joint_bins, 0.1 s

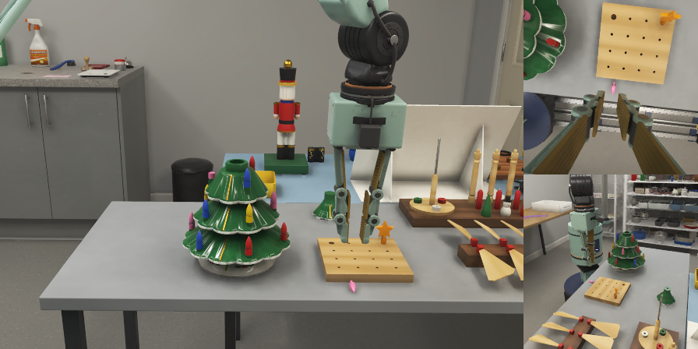R joints 25 34 108 3 38 -62, 694 -296 130, 2 3 -100, 57 -82 -2, 25. Torso joints 15. Base. Camera -134 -677 513, 78 55 -30, 58 -81 1

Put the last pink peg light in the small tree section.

128 131 128 129 125 126 36 128 128 128 128
